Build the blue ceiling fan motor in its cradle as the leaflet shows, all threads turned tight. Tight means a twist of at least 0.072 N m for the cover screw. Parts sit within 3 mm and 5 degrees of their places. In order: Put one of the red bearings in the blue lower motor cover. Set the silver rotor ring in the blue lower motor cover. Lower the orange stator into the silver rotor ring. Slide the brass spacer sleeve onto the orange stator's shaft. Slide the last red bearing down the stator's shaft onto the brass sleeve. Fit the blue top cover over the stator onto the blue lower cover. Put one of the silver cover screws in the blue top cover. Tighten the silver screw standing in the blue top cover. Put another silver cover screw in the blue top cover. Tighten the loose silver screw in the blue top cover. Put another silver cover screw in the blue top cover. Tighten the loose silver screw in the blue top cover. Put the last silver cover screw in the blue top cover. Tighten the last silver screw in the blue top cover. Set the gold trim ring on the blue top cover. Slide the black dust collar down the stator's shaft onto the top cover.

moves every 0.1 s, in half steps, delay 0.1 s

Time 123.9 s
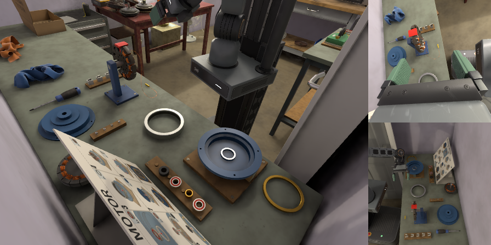C543 R487554431444565551573509568094e548497480

hold
B501500504
B503500515
B505500530
R501500498 B508500545
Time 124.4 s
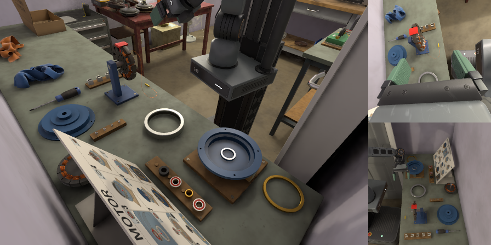C543 R489554426441565548569509572094e548497478

B510501556
B512501566
B513501571
R501500498 B513501574
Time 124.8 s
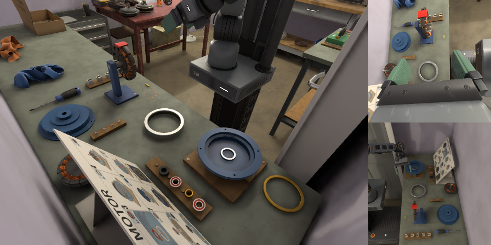C543 R500554411434565537555509583094e548497472

B513501573
B513501569
B512501563
B510501554
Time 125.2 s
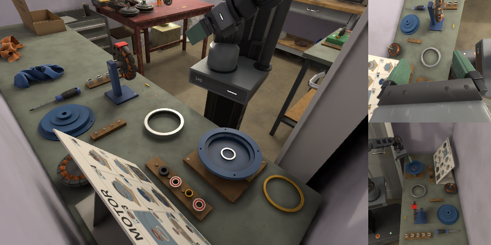C543 R517554394427565521535509593094e550497466

B508501543
R499500502 B505500528
B502500513
R496500502
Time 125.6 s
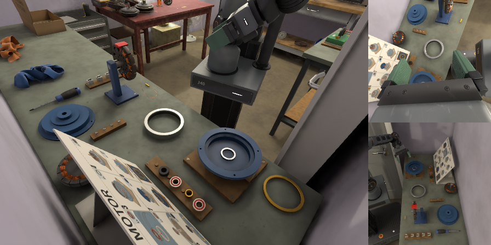C543 R523554390426565515528509596094e551497463

hold
hold
hold
R505506494499510492500
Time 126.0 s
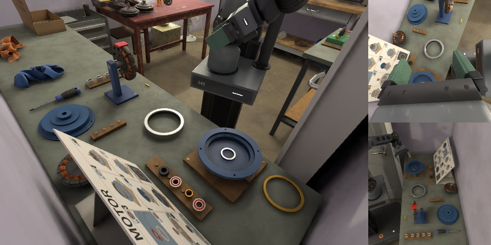C543 R522554390426566516529509595094e551497463

R510516485499520483500
R515532474487532478500
R518544468474540478500
R520548465468546479500
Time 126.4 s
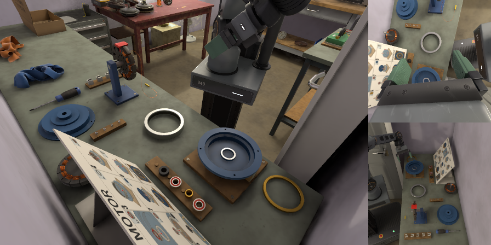C543 R526562384443579524554514583094e550499455

R522548463468548479500
R523548462470550479500
R522546463472550481500
R522544460473552482500
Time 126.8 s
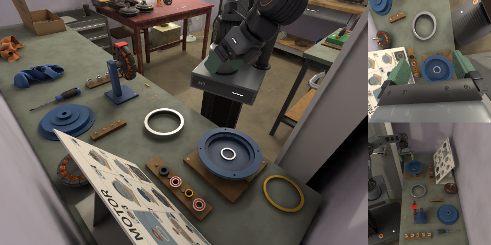C543 R530572376464591522582519553094e549501447

R522540460476552482500
R520538459479554481500
R517536459479554481500
R516534458480554483500
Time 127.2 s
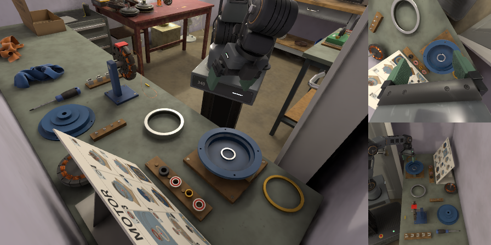C543 R534579368483597518597514518094e547504440

R517532456483556483500
R514530454485556481500
R511528454485556481500
R510526455487556481500
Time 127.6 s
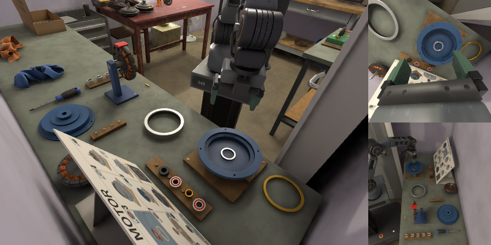C543 R537586358502599510597500476094e545508433

R508524454490556481500
R504524453493558481500
R501522453493558481500
R501520453493556481500
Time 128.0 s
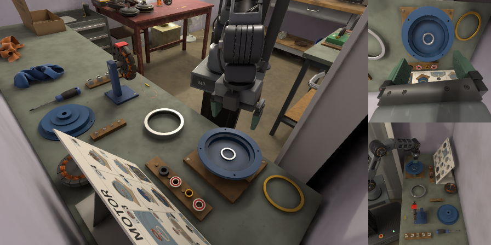C543 R539592347521598498573483434094e542512427

R498518453494556479500
R496518454497556479500
R493516454499556477500
R490516454499556477500
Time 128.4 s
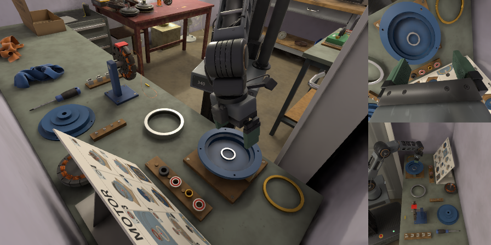C543 R538595337533593485536473411094e538517422

R486516453499556477500
R484516454500556476500
R482514454501556474500
R477514456503554473500
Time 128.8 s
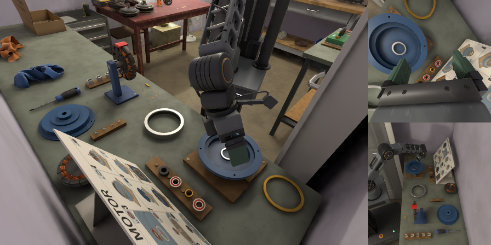C543 R534599327540587470491472405094e535522418

R475514456503554473500
R473516458503554473500
R472518459504554471500
R468524461504554471500
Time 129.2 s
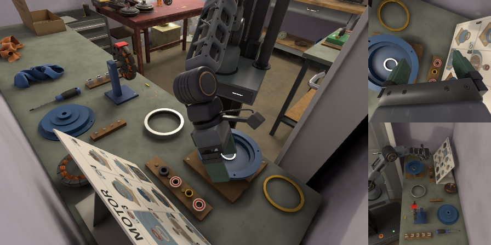C543 R528603318543579456448481416094e530527414

R466530462504552471500
R462542464504550469500
R464552468504546471500
R473552479503532481500
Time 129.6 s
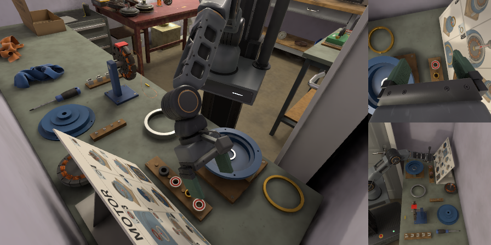C543 R521611311541572444422496437094e526536410

R488544492501516490500
R496526499
hold
hold
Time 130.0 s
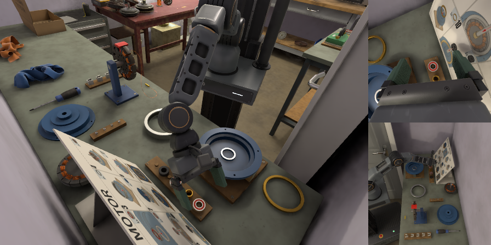C543 R519617310540571442418500443094e525539408

hold
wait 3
R500514500500500500460
R501530498500502500460
R501546498500502500460
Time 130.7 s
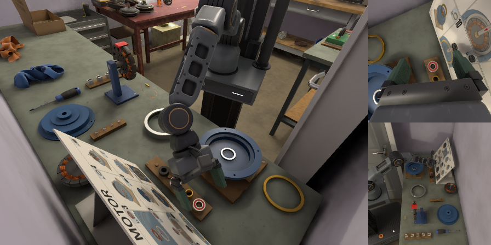C543 R519620310540571442417500444094e524541408

R501548498
R500542500500500500460
R500530500500500500466
R500516500
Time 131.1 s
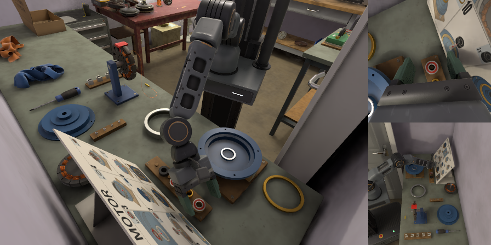C543 R520629310540571442417500444058e524546406

hold
hold
hold
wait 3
R500512503
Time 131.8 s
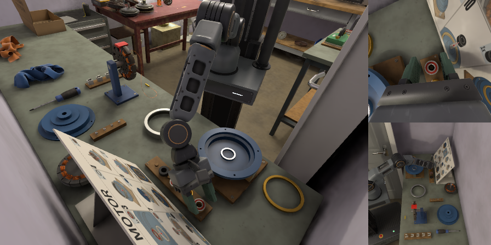C543 R520629310540571442417500444047e524547405

R500522503500498500500
R500518500
R498506499
hold
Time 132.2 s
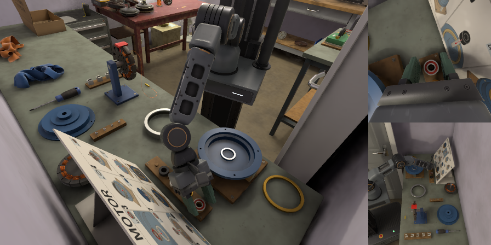C543 R520633310540571442418500443047e523549405

R502500501500500500460
R502500501500500500460
R500500500500500500460
hold
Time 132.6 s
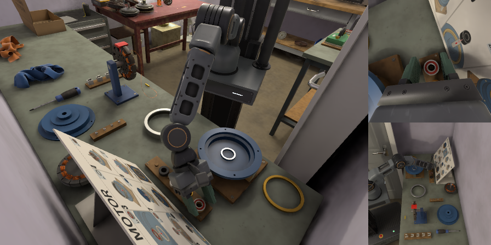C543 R520633310540571442418500443046e523549405

R500500500500500500460
R500500500500500500463
hold
hold
hold
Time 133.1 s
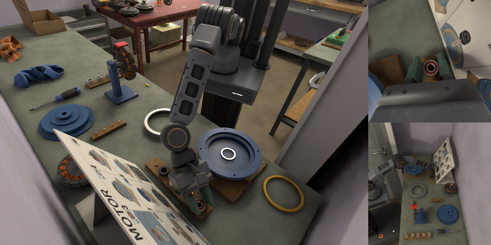C543 R520633310540571442418500443033e523549405

hold
R502476501
R502448504
R509422514
R517414529500502500500
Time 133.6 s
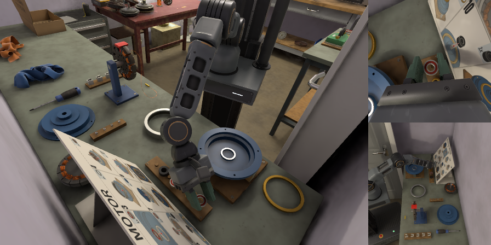C543 R520623312540571442418500443033e525541407

R531422549
R541442568500504500500
R549466580500504500500
R554486587500504500500
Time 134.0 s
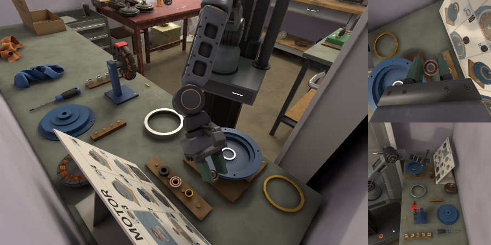C543 R528610325538570440416499446033e530523418

R555502589502504501500
R555512589503504500500
R549524580501504498500
R540536567
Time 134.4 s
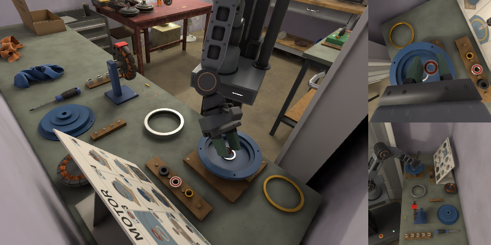C543 R540612343536571439414500449033e536513427

R522544538
R509542514500500500500
R503528503
hold
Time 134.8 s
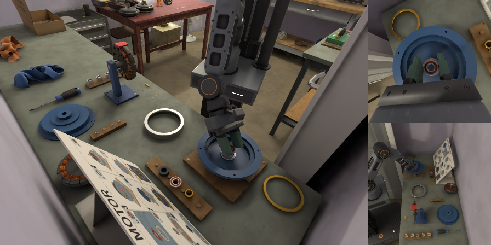C543 R543620348536571439414500449033e537515425

hold
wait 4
R498504499
R498508496500502500500
hold
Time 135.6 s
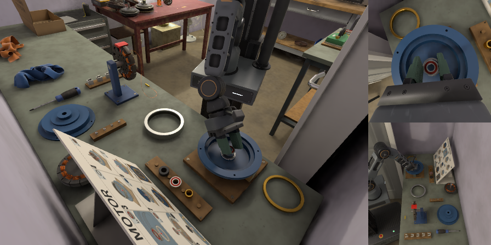C543 R543621348536571439414500449033e537515424

R500502500
hold
hold
hold
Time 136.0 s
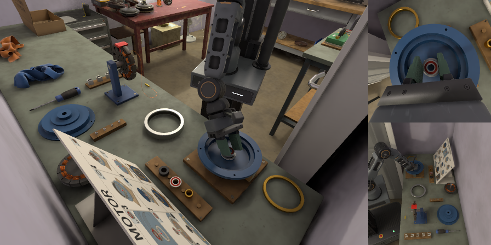C543 R543621348535571439414500450033e537515424

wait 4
R500502500
R500506500
R500510500
R500510500
R500510500
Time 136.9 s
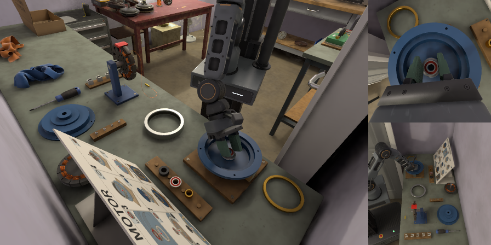C543 R543623348536570438414499450033e536516423

R500514500
R500514500503500500500
hold
hold
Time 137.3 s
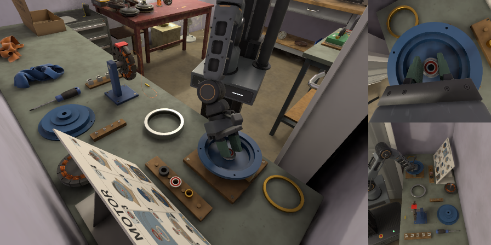C543 R543623348536570439414500450033e536517423

R500504500
R500500500502500501510
R500498500500500500509
hold
hold
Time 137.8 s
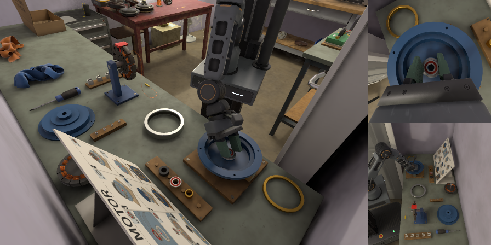C543 R543623348536571439414500450033e536516423

hold
hold
hold
R500494500
R500490500
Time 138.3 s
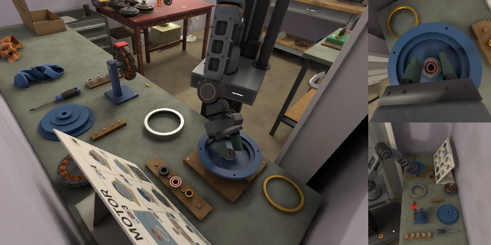C543 R543622348536570439414500450042e536516424

R500488500
R500490500
hold
hold
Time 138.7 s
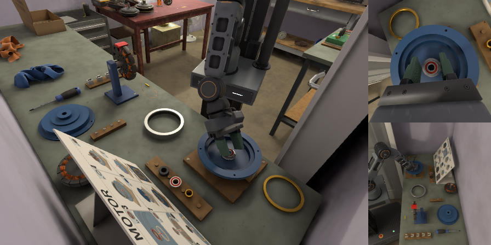C543 R543621348536570439414500450042e537515425

R500500500
R500500500500500500473
hold
hold
hold
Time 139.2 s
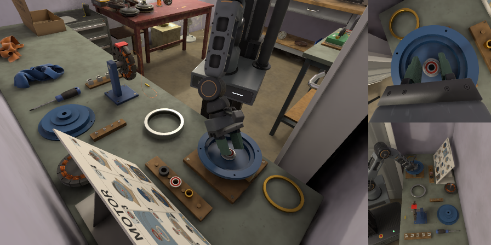C543 R543621348536571439414500450030e537515425

hold
hold
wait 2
R500504500
R500512500
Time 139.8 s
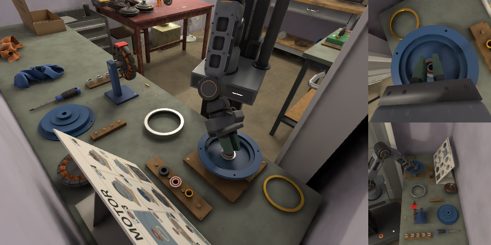C543 R543621348536571439414500450015e537515425

R500518500
R500520500
R500520500
hold
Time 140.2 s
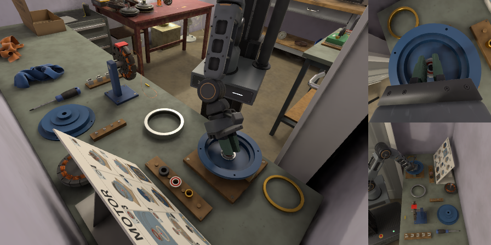C543 R543622348536570438414500449015e536516423

hold
R500508500
R500496500
R501476498
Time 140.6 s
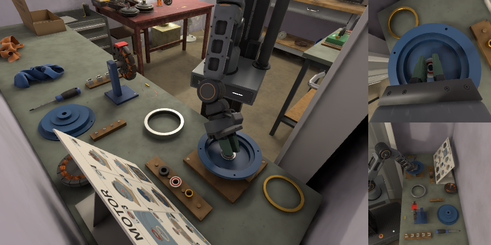C543 R543622348536570439414500450015e536516424

R496454505502500501521
R475452531510500506500
R456466560522502511500
R443488577529502515500
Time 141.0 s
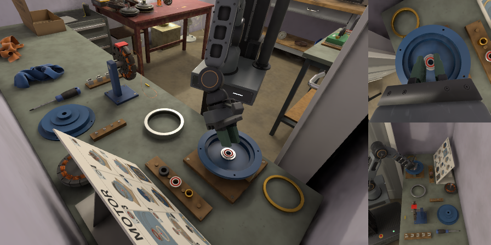C543 R538614354532576444413500450029e537509433

R435508586532502518500
R432520587534502519500
R433522588535502520500
R433524588535502520500
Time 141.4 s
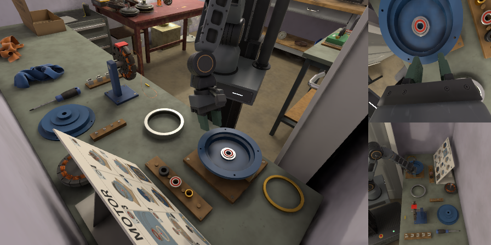C543 R524616372520591464413500451036e535505440

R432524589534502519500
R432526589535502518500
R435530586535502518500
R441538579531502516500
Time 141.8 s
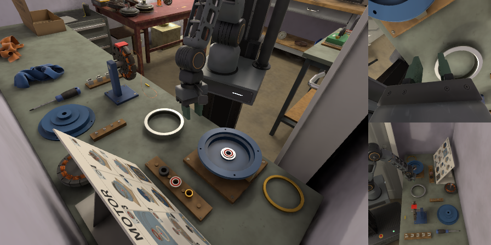C543 R508622393506599490412500453036e532505443

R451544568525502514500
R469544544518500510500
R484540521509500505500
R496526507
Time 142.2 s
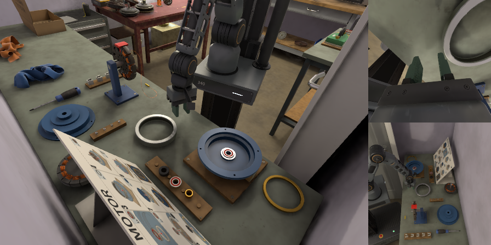C543 R502631401500600500412500453036e527508439

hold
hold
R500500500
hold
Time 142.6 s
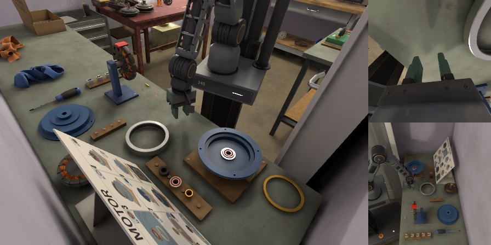C543 R503632401500600500412500453036e526509438

hold
hold
R494484492
R484472478
R469474457
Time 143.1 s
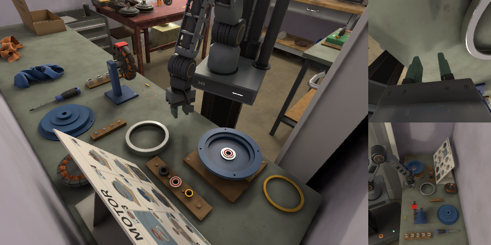C543 R500628398500600500412500453036e527508439

R456486438
R452502431
R455516436
R469526457502498501500
